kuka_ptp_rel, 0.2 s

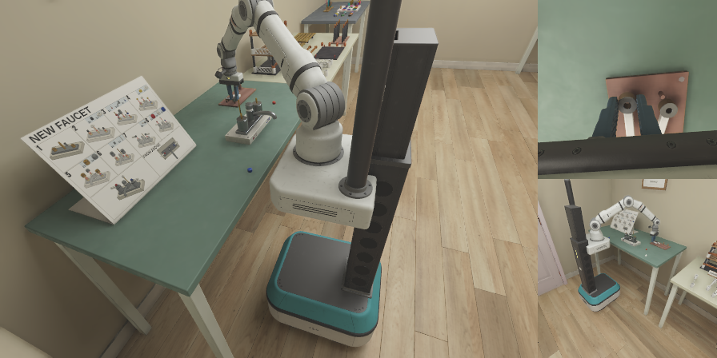R joints 39 52 74 0 53 -126, 575 -414 899, 0 -1 -100, 100 -4 0, 23. Torso joints 525. Base. Camera -87 745 1457, 31 -70 -64, -93 -35 -8

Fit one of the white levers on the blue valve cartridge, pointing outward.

PTP_REL {A1 0.00, A2 -4.62, A3 3.28, A4 0.00, A5 1.35, A6 -0.01}
GRIP(14.1)
